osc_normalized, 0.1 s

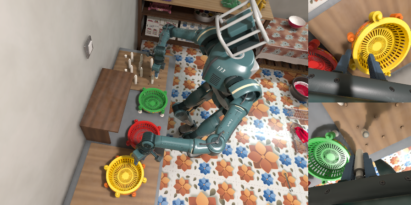R 373 -209 159, -1 -1 -100, -60 -80 1, 19. L 618 341 133, 21 10 -97, 88 41 23, 40. Base. Camera 714 675 1219, -20 -52 -83, -96 25 8

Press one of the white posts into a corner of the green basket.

[0.012, 0.138, -0.008, 0.000, 0.000, 0.000, 1.00, 0.000, 0.000, 0.000, 0.000, 0.000, 0.000, 0.28, 0.000, 0.000, 0.000]
